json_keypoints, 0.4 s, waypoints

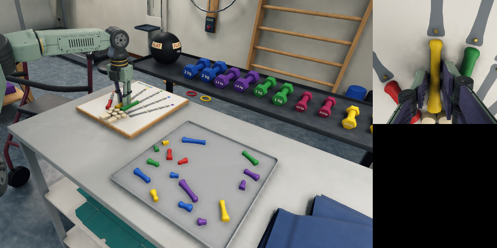R 769 224 40, 0 0 -100, 23 -97 0, 19. Base. Camera 212 -480 511, 68 47 -55, 59 -80 5
{"arm": {"points": [768.6, 223.8, 159.8, 764.3, 243.0, 39.8, 773.2, 204.7, 39.8]}, "base": [0.0, 0.0, 0.000]}

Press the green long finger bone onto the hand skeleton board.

{"arm": {"points": [768.9, 223.6, 170.3, 764.4, 242.8, 50.3, 773.3, 204.5, 50.3]}, "base": [-0.1, -0.1, 0.000]}
